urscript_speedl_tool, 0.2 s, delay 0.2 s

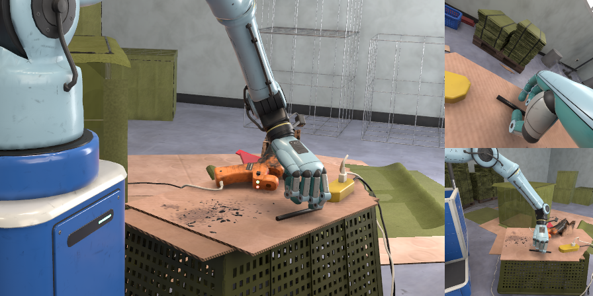R 203 482 1421, 0 100 0, 64 0 -77, 12, tips 21 35 128, 21 77 130, 7 52 88, -12 48 79, -25 46 71. Camera 869, 1 24 97, 100 -4 0

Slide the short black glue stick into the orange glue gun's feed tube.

speedl(in_tool([0.003, 0.005, 0.020, 0.00, 0.00, 0.00]), a=5)
rq_move(229)
set_thumb([0.000, 0.000, 0.000])
set_index([0.000, 0.000, 0.000])
set_middle([0.000, 0.000, 0.000])
set_ring([0.000, 0.000, 0.000])
set_little([0.000, 0.000, 0.000])
